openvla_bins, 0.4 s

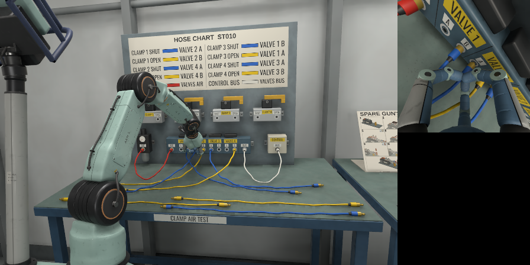R -19 97 1410, 8 59 80, 97 -23 7, 1, tips 0 -10 133, 6 2 129, -6 7 135. Base. Camera 463, -4 -98 -19

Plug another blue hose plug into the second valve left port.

127 126 129 128 128 128 0 128 128 128 128 128 128 128 128 128 128 128 128
